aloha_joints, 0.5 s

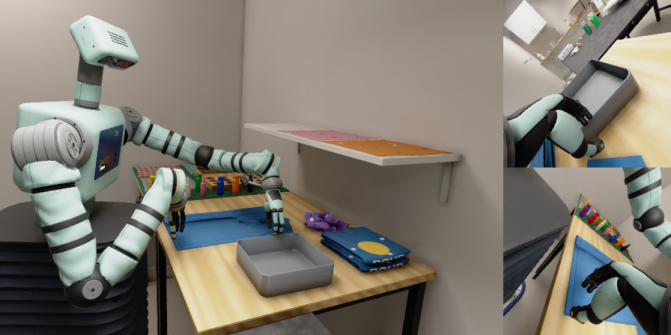R joints 22 13 -29 135 89 -127 23, 300 -22 836, 0 2 -100, 12 99 2, 35, tips 12 16 105, 18 63 106, 3 63 105. L joints 72 24 -47 68 97 -76 -6, 586 -21 850, 0 0 -100, -29 96 0, 35, tips 12 -16 104, 18 -64 105, 4 -61 105. Torso joints 201. Base. Camera 454 -950 1242, 6 97 -22, 100 -6 4
[1.259, 0.418, -0.828, 1.183, 1.692, -1.326, -0.111, 0.43, 0.012, -0.016, 0.104, 0.018, -0.064, 0.105, 0.004, -0.061, 0.105, 0.378, 0.224, -0.505, 2.360, 1.547, -2.223, 0.407, 0.43, 0.012, 0.016, 0.105, 0.018, 0.063, 0.106, 0.003, 0.063, 0.105, 0.201, 0.000, 0.000, 0.000]

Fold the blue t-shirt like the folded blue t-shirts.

[1.375, 0.281, -0.720, 0.653, 1.947, -1.517, -0.702, 0.43, 0.012, -0.015, 0.104, 0.018, -0.062, 0.106, 0.003, -0.064, 0.106, 0.464, 0.219, -0.483, 2.221, 1.670, -2.230, 0.262, 0.43, 0.013, 0.016, 0.105, 0.018, 0.063, 0.105, 0.003, 0.062, 0.105, 0.200, 0.000, 0.000, 0.000]
